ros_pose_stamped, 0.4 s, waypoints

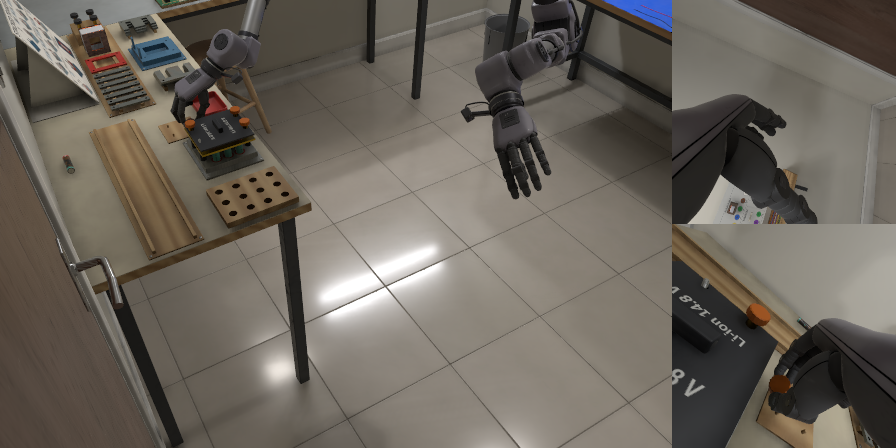R 244 -536 855, 12 -16 -98, 77 -61 20, 19, tips 15 30 124, 22 65 125, 5 63 125, -11 40 60, -27 38 55. L 480 332 1040, 34 53 -78, -92 2 -39, 96, tips 15 12 123, 26 -105 124, 5 -106 125, -16 -106 122, -40 -102 103. Base. Camera 1427 305 1778, -68 -25 -69, -32 95 -2
right_pose: {position: {x: 0.2440, y: -0.5356, z: 0.8552}, orientation: {x: 0.896, y: 0.432, z: 0.022, w: 0.099}}
right_gripper: {position: 0.0188}
right_thumb: {thumb_x: 0.0147, thumb_y: 0.0302, thumb_z: 0.1242}
right_index: {index_x: 0.0220, index_y: 0.0645, index_z: 0.1255}
right_middle: {middle_x: 0.0050, middle_y: 0.0634, middle_z: 0.1248}
right_ring: {ring_x: -0.0114, ring_y: 0.0401, ring_z: 0.0601}
right_little: {little_x: -0.0271, little_y: 0.0376, little_z: 0.0551}
left_pose: {position: {x: 0.4802, y: 0.3319, z: 1.0397}, orientation: {x: -0.697, y: 0.635, z: 0.056, w: 0.328}}
left_gripper: {position: 0.0960}
left_thumb: {thumb_x: 0.0150, thumb_y: 0.0120, thumb_z: 0.1231}
left_index: {index_x: 0.0259, index_y: -0.1054, index_z: 0.1244}
left_middle: {middle_x: 0.0050, middle_y: -0.1062, middle_z: 0.1253}
left_ring: {ring_x: -0.0161, ring_y: -0.1063, ring_z: 0.1217}
left_little: {little_x: -0.0397, little_y: -0.1020, little_z: 0.1032}
base: {forward: 0.0000, left: 0.0000, turn_left: 0.000}

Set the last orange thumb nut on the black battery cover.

right_pose: {position: {x: 0.2438, y: -0.5360, z: 0.8594}, orientation: {x: 0.897, y: 0.431, z: 0.022, w: 0.098}}
right_gripper: {position: 0.0037}
right_thumb: {thumb_x: 0.0167, thumb_y: 0.0439, thumb_z: 0.1200}
right_index: {index_x: 0.0211, index_y: 0.0562, index_z: 0.1234}
right_middle: {middle_x: 0.0050, middle_y: 0.0582, middle_z: 0.1228}
right_ring: {ring_x: -0.0115, ring_y: 0.0411, ring_z: 0.0566}
right_little: {little_x: -0.0271, little_y: 0.0386, little_z: 0.0528}
left_pose: {position: {x: 0.4804, y: 0.3319, z: 1.0398}, orientation: {x: -0.697, y: 0.635, z: 0.056, w: 0.328}}
base: {forward: 0.0001, left: 0.0000, turn_left: 0.000}
